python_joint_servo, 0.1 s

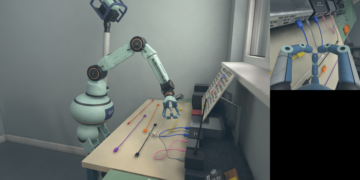R joints -4 46 99 99 -52 34, 555 -158 89, 24 -76 -60, -83 -48 28, 15, tips 0 -16 133, 14 8 132, -14 8 132. Torso joints 286. Base. Camera 692 -1206 487, -32 92 -21, 95 32 -3
arm.servo_j([-0.064, 0.800, 1.722, 1.720, -0.911, 0.586])
arm.gripper.move(0.015)
arm.move_thumb(0.000, -0.016, 0.133)
arm.move_index(0.014, 0.008, 0.132)
arm.move_middle(-0.014, 0.008, 0.132)
torso.move(0.286)
base.move(0.000, 0.000, 0.000)

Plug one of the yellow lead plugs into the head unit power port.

arm.servo_j([-0.081, 0.828, 1.576, 2.077, -0.944, 0.388])
arm.move_index(0.014, 0.009, 0.133)
